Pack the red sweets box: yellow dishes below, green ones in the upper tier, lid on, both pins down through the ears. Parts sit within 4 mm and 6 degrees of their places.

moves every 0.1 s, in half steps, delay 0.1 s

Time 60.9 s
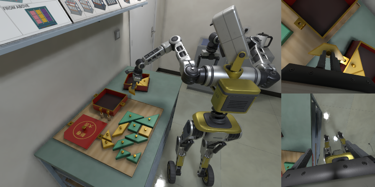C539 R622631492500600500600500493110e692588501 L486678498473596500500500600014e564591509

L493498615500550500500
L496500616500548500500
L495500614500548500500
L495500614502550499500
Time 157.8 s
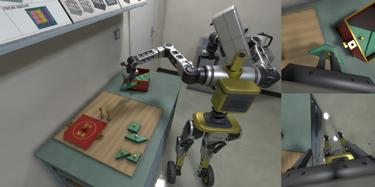C539 R622631492500600500600500493110e692588501 L479665494484596521579500561014e555605510

L506500608
L507498610502496499500
L505498611500496500500
L504500609500494500500
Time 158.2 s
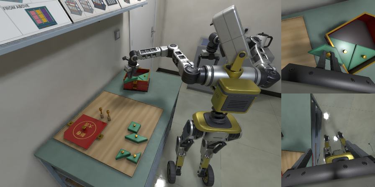C539 R622631492500600500600500493110e692588501 L480665518483596521577500563014e562607512

L505500611
L505498611503496501500
L504498609503494501500
L503500607
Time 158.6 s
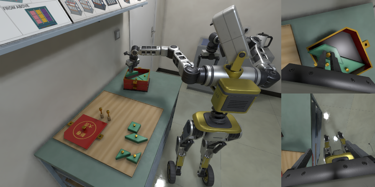C539 R622631492500600500600500493110e692588501 L481665542482596520575500566014e561610512

L504500600500496500500
L502498588501496502500
L500498564
L500498538502498499500
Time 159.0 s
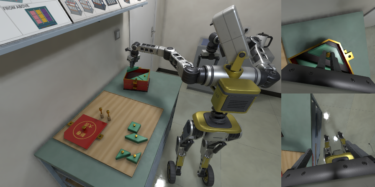C539 R622631492500600500600500493110e692588501 L482665560481596520573501568014e554612510

L498498517502498499500
hold
hold
hold
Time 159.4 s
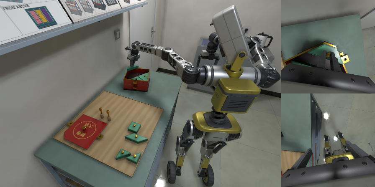C539 R622631492500600500600500493110e692588501 L482665563481596520573500569014e551612510

L503508496
L505516493
L503520494
L501522497
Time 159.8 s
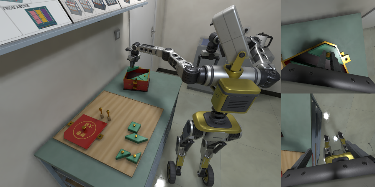C539 R622631492500600500600500493110e692588501 L483668562481596520573500569014e553614510

L499534498
L500544500500498500500
L499542503
L497532504
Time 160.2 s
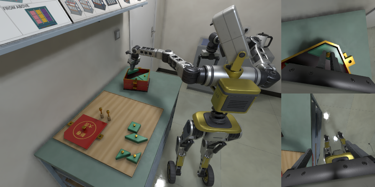C539 R622631492500600500600500493110e692588501 L483676562481596520572500569014e552618510

L497524504
L499520503
hold
L500504500
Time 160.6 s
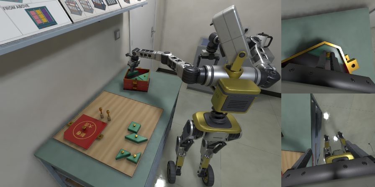C539 R622631492500600500600500493110e692588501 L482680562481596520572500569014e551620509

hold
hold
L500500500
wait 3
L500500500500500500510
L500500500500500500506
hold
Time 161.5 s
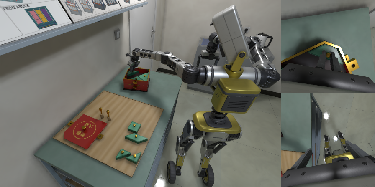C539 R622631492500600500600500493110e692588501 L482680562481596520572500569023e551620509

hold
L500496500
L498482501
L498470501
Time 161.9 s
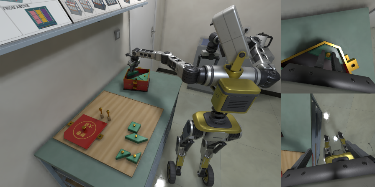C539 R622631492500600500600500493110e692588501 L482678562481596520572500569020e551619509

L500464500
L502466495
L500474484500502500500
L502484465499504498504
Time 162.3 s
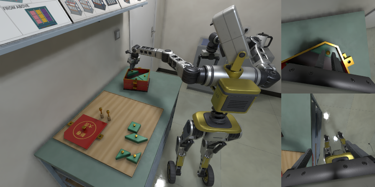C539 R622631492500600500600500493110e692588501 L482671561481596520573500569020e553615510

L507494433496504497500
L508498405496506497500
L509500391496508497500
L509502386495508496503
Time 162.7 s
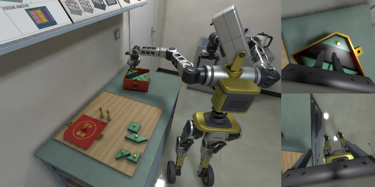C539 R622631492500600500600500493110e692588501 L484670543483597519576500565024e562612512

L508502384494508497500
L508502384494508497500
L508500384495508496500
L507500385495508496500
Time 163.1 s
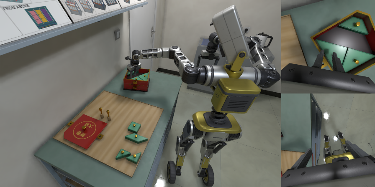C539 R622631492500600500600500493110e692588501 L486671518487598517579500561027e565610513

L506500384494508497500
L507502383494508497500
L508502384494508497500
L508500384494508497500
